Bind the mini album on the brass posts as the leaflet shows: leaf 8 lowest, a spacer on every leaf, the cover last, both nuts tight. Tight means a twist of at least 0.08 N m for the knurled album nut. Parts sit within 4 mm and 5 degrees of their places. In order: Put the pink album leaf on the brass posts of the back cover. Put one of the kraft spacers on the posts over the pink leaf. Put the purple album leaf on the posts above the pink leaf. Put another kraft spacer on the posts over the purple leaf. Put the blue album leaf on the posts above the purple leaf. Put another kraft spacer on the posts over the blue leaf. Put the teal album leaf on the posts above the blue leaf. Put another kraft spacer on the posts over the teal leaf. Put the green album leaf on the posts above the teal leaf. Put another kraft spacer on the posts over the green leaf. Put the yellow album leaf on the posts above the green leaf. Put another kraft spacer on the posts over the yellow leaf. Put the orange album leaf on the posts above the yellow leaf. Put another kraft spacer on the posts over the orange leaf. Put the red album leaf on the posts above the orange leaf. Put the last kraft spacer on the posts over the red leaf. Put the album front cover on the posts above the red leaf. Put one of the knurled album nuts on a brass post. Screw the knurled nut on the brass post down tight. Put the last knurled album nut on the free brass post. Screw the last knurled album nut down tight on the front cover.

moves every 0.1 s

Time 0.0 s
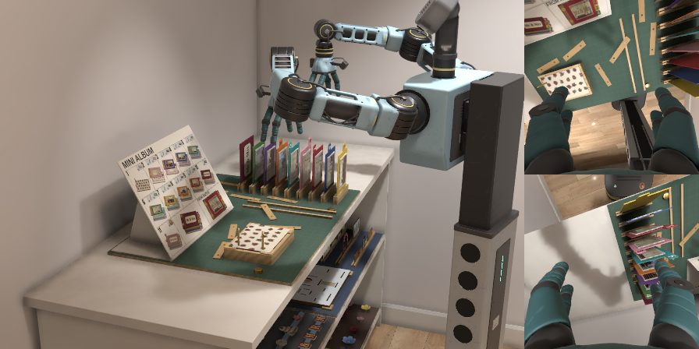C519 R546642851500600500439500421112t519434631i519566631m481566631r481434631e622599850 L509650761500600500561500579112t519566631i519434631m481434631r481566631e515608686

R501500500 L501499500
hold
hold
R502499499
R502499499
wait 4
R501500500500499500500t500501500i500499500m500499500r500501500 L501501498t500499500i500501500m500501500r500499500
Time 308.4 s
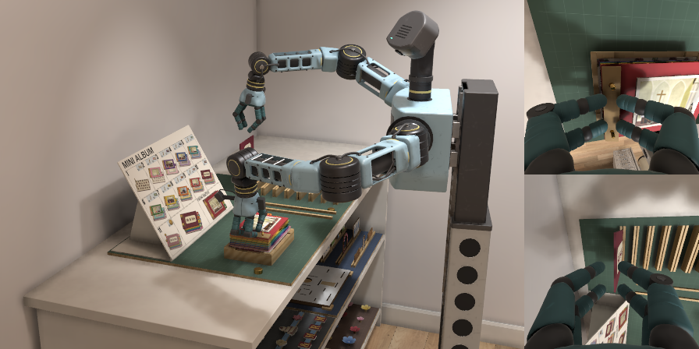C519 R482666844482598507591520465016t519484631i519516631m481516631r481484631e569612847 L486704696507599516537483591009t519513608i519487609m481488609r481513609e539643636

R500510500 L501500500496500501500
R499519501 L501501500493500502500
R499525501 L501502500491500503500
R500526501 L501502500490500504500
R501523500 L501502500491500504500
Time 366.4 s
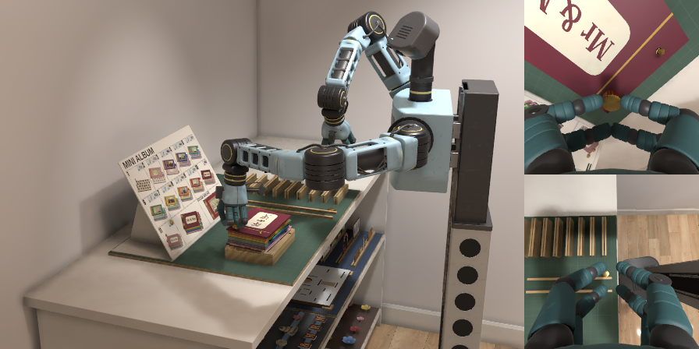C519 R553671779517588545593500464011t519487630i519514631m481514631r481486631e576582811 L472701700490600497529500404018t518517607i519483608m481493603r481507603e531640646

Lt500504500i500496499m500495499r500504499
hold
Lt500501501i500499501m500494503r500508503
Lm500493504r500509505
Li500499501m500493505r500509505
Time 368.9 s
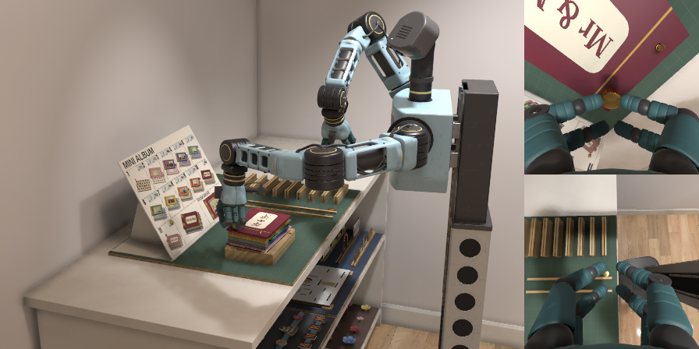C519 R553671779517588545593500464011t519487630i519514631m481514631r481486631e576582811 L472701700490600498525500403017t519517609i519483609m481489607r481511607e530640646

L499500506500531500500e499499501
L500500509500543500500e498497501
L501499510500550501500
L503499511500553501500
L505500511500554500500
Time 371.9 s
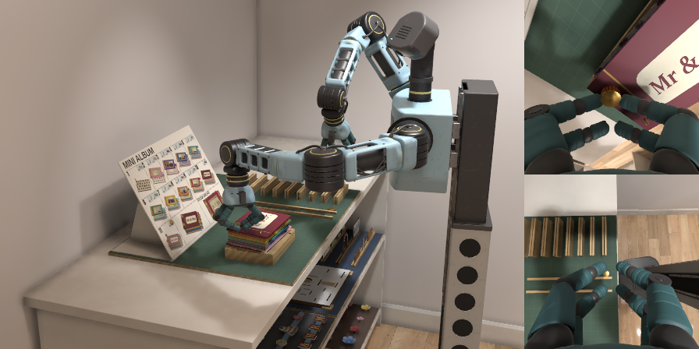C519 R553671779517588545593500464011t519487630i519514631m481514631r481486631e576582812 L478701695503599490597500524016t519515608i519483609m481490606r481511606e531640646

L491499501500555500500
L491499502500555501500
L493500504500551501500t500498499i500505497m500499500
L494500505500544501500
L497499504500531500500
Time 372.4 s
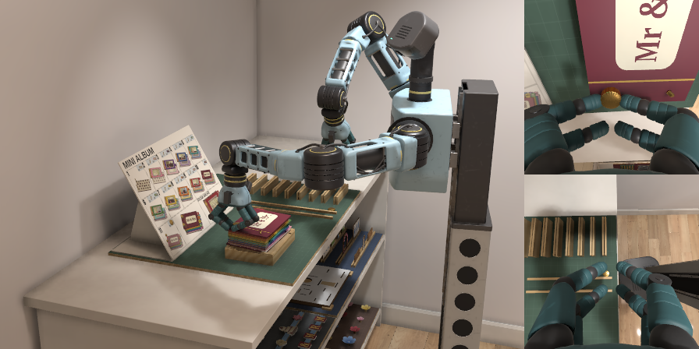C519 R553671779517588545593500464011t519487630i519514631m481514631r481486631e576582812 L474701696495600492588500452016t519516609i519483609m481489606r481511606e530639646

hold
L501499502
L502499502499502501500
Lt500497498i500506496m500501500
hold
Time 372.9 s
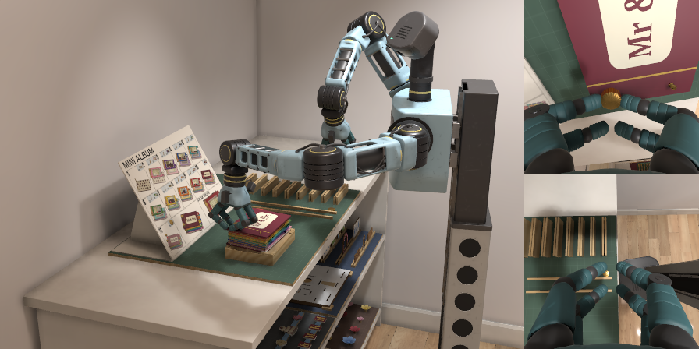C519 R553671779517588545593500464011t519487630i519514631m481514631r481486631e576582811 L474701696494599492582500443016t519516609i519483609m481489606r481511606e530639646

Lt500498499i500504498
L502499501500500500500t500499500i500501500m500499500
L502498501500498500500t500501500i500498500m500498500r500501500
L504499500500484500500t500504500i500496500m500496500r500504500
L507499499500467500500t500506500i500495500m500493501r500507501
L510499499500449500500t500506500i500495500m500492502r500508502
L512499499500437500500t500503500i500498500m500493502r500507502
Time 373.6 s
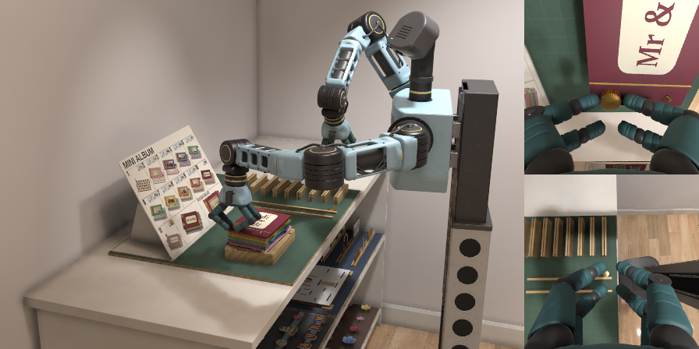C519 R553671779517588545593500464011t519487630i519514631m481514631r481486631e576582811 L476701696497600491596500471027t519521609i519478610m481483607r481517607e530640646

L513499501500430500500e498498501
L513499503499428500500t500499500i500501499m500497501r500503501
L512499506499428500500
L511499508499428500500
L509499510500427500500
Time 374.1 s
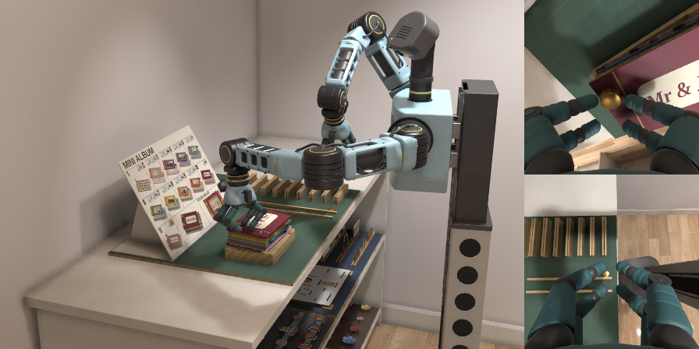C519 R553671779517588545593500464011t519487630i519514631m481514631r481486631e576582811 L481701697507599492573500569028t519522609i519478609m481479609r481521609e530640647

L507499512500427500500
L504499512500427500500
L502500513500428500500e499500501
L499500512500428500500
L497499512500428500500
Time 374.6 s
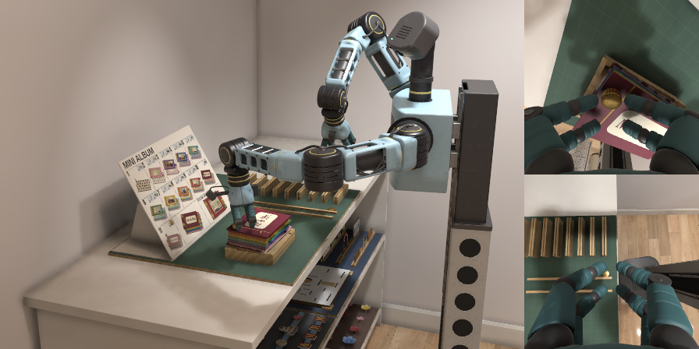C519 R553671779517588545593500464011t519487630i519514631m481514631r481486631e576582811 L482701702510599502474500597027t519522609i519478609m481479609r481522609e530640647

L495499510500427500500
L493499509500427500500
L491499507500427500500
L490499505500427500500e499498501
L489499502500428500500e500498500
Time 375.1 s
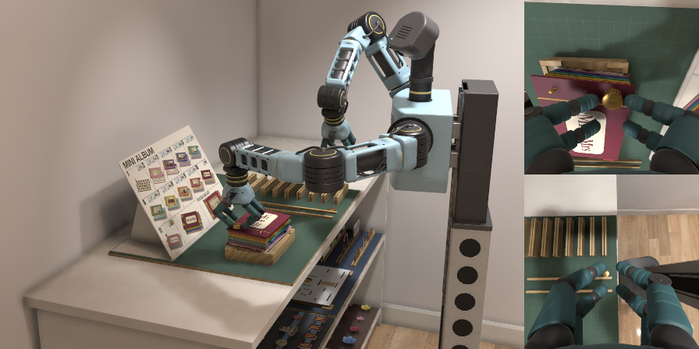C519 R553670779517588545593500464011t519487630i519514631m481514631r481486631e576582811 L478701706503599510403501523027t519522609i519478609m481479609r481522609e530641646

L490499499500428500500e500495499
L490499497500428500500e501498500
L491499495500427500500e500498500
L492499493500427500500
L494499492500427500500
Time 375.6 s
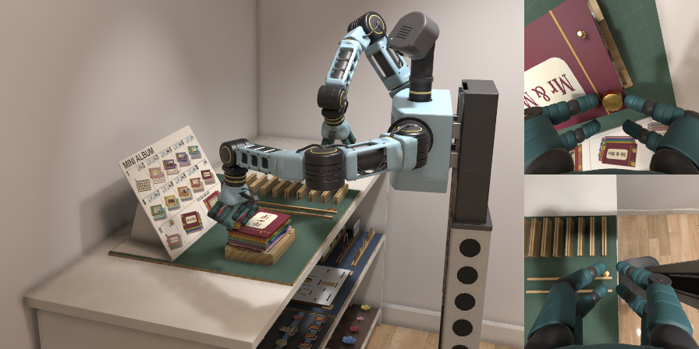C519 R553670779517588545593500464011t519487630i519514631m481514631r481486631e576582811 L473701704493599507433501425027t519522609i519478609m481479609r481522609e531639646

L497499490499427500500
L499499490499430500500t500495500i500505500m500505500r500495500
L501499491499438500500
L502499492500450501500t500495500
L502499496500469501500t500501500i500505500m500504500r500496500
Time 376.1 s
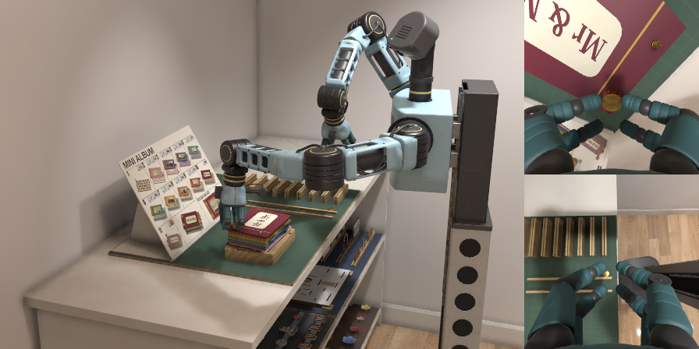C519 R553671779517588545593500464011t519487630i519514631m481514631r481486631e576582811 L472701700490600498524500403019t519518609i519482609m481483609r481517609e530640646

Lt500496497i500505497m500505497r500495497
L501500500t500492494i500511492m500511492r500490492
L501500500500499500500t500489492i500514488m500513489r500487489
Li500513490m500509493r500491493
Lt500491495i500513492m500505499r500495499
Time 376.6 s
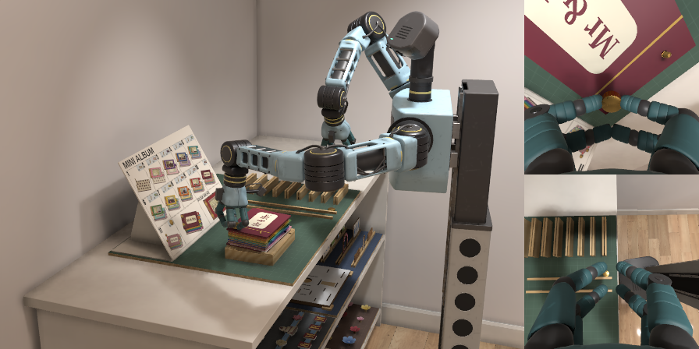C519 R553671779517588545593500464011t519487630i519514631m481514631r481486631e576582811 L472702699490599497536500407015t519515607i519485607m481494601r481506601e531640646

Lt500492497i500511494m500501503r500499503
Lt500493498i500510495m500499503r500501503
Lt500494498i500508496m500498502r500502502
Lt500496498i500506497m500496502r500503502
L501499501500502500500t500497499i500504498m500495503r500505503
L500499503500511500500t500498499i500503498m500495503r500505503
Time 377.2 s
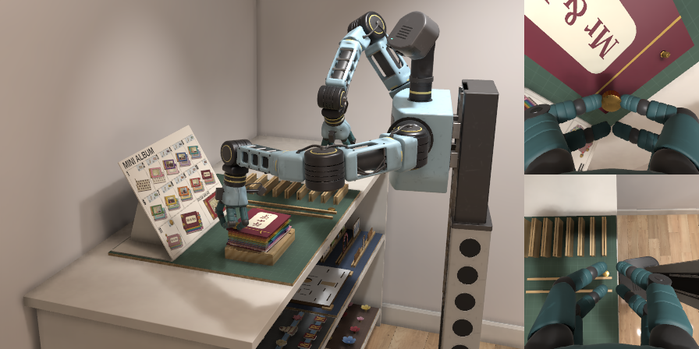C519 R553670779517588545593500464011t519487630i519514631m481514631r481486631e576582811 L472701699490599497536500407016t519516609i519484609m481491606r481509606e531640646

L500499505500523500500m500496502r500504502e498498502
L499499507500536500500t500499499i500502498m500497501r500503501e498497502
L500499509500545500500t500498499i500503498m500499500
L501499510500550500500t500497498i500505497m500501499r500499499
L503499510500552500500t500495497i500507496m500503498r500497498
